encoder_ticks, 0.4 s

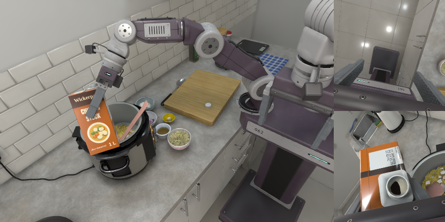R joints 42 40 44 34 62 -10, 592 -496 387, 73 0 -68, -43 -77 -47, 61. L joints -35 16 59 0 105 34, 346 -10 410, 0 0 -100, 0 -100 0, 110. Torso joints 742. Camera 755 32 807, -49 -55 -68, -67 73 -10
2527,2497,2554,2433,2749,1939,61,1655,2224,2724,2048,3243,2440,110,742

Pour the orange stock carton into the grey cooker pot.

2529,2486,2568,2440,2746,1935,51,1655,2221,2729,2048,3241,2440,110,742
